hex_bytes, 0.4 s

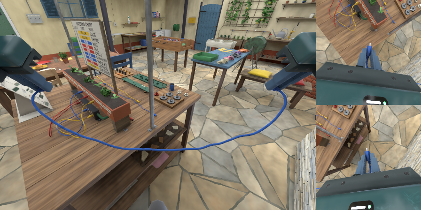R 288 133 274, 1 87 50, 100 0 0, 13. L -288 140 277, 0 87 49, 100 -1 0, 13. Base. Head 0 35. Camera 578, 0 58 82, 100 0 0

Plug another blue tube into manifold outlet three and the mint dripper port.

7EE7FC80B800800800FF68027E87F37F9814803FFF800800800800800
